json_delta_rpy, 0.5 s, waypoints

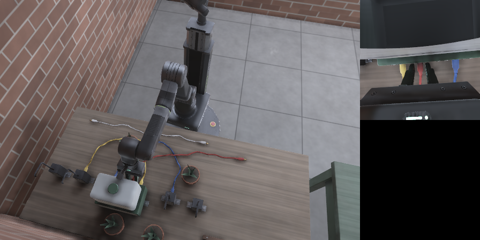R 682 -27 906, 34 5 -94, 13 -99 0, 25. Base. Camera 860 277 1981, -45 -18 -88, -36 93 0

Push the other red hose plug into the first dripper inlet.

{"arm": {"position": {"x": -29.5, "y": 20.8, "z": 40.0}, "rotation": {"roll": -0.3, "pitch": -0.8, "yaw": 6.5}}, "base": {"forward": 0.0, "left": -0.6, "turn_left": 0.0}}
